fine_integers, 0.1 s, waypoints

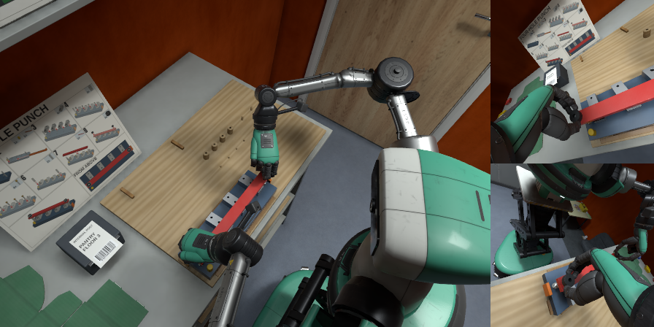R 423 -140 968, 0 0 -100, -64 77 0, 20, tips 14 27 124, 24 62 126, 6 62 126, -10 43 56, -22 42 51. L 425 166 969, 0 0 -100, -99 -16 0, 20, tips 14 -29 124, 23 -65 125, 6 -64 125, -10 -43 56, -22 -42 51. Base. Camera 228 393 1813, 25 -50 -83, -83 -55 8
42325,-14027,96764,10662,-29510,-7,2012,1370,2712,12392,2351,6247,12562,649,6201,12581,-991,4288,5614,-2195,4211,5061,42549,16627,96893,-23920,20350,53,2011,1433,-2947,12424,2342,-6501,12539,586,-6414,12468,-985,-4292,5606,-2188,-4190,5095,0,0,0

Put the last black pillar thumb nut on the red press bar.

42321,-14055,96755,472,-31444,-171,587,1472,3893,12101,2205,5432,12318,554,5440,12281,-1008,4269,5607,-2144,4170,5086,42546,16619,96788,-15970,27001,-90,626,1377,-4092,12132,2254,-5816,12330,546,-5556,12160,-1005,-4277,5590,-2154,-4189,5087,51,51,9
